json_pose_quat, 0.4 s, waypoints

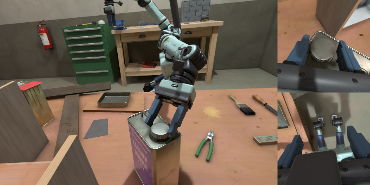R 364 3 486, 0 0 -100, 0 -100 0, 94. L 34 940 268, 46 68 -57, 83 -56 0, 58. Camera 41 1247 520, 12 -89 -45, -99 -9 -8
{"right": {"position": [0.364, 0.003, 0.486], "rotation": [0.000, -1.000, 0.000, 0.000], "gripper": 0.094}, "left": {"position": [0.034, 0.940, 0.268], "rotation": [0.220, -0.781, -0.415, -0.411], "gripper": 0.058}}

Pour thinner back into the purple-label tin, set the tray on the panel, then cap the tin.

{"left": {"position": [0.034, 0.941, 0.268], "rotation": [0.226, -0.773, -0.431, -0.407], "gripper": 0.063}}
